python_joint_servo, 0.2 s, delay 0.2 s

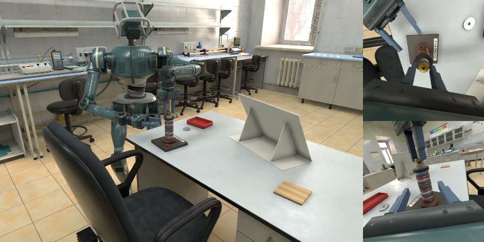R joints 34 13 -61 79 -40 13 -105, 510 133 119, 43 90 1, 90 -43 0, 72. L joints 86 36 -82 80 85 -95 -123, 543 203 192, 0 1 -100, -23 97 1, 33. Torso joints 372. Base. Camera 1824 99 618, -93 12 -35, 13 99 0
right.servo_j([0.589, 0.233, -1.056, 1.377, -0.700, 0.230, -1.828])
right.gripper.move(0.072)
left.servo_j([1.494, 0.621, -1.439, 1.392, 1.487, -1.652, -2.147])
left.gripper.move(0.033)
torso.move(0.372)
base.move(0.000, 0.000, 0.000)

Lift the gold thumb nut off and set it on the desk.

right.servo_j([0.582, 0.228, -1.049, 1.369, -0.701, 0.238, -1.836])
left.servo_j([1.492, 0.623, -1.443, 1.391, 1.490, -1.646, -2.709])
left.gripper.move(0.002)
torso.move(0.375)
